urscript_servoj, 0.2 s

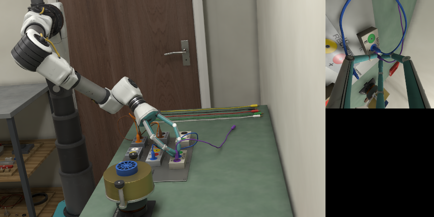R joints 67 83 -115 116 4 -67 132, 495 -589 58, 52 -57 -64, 32 -57 76, 13, tips 0 -16 199, 10 6 198, -8 8 198. Torso joints 459. Base. Camera 516 -1955 664, -3 95 -31, 99 0 -11
servoj([1.1674, 1.4475, -2.0026, 2.0191, 0.0767, -1.1655, 2.3094])
rq_move(236)
set_thumb([0.000, -0.016, 0.199])
set_index([0.010, 0.006, 0.198])
set_middle([-0.008, 0.008, 0.198])
set_torso([0.459])
set_base([0.000, 0.000, 0.0000])

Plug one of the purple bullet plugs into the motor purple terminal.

servoj([1.1669, 1.4451, -2.0033, 2.0135, 0.0814, -1.1593, 2.3076])
rq_move(255)
set_index([0.001, 0.002, 0.196])
set_middle([0.000, 0.003, 0.196])
set_base([0.000, 0.000, 0.0002])
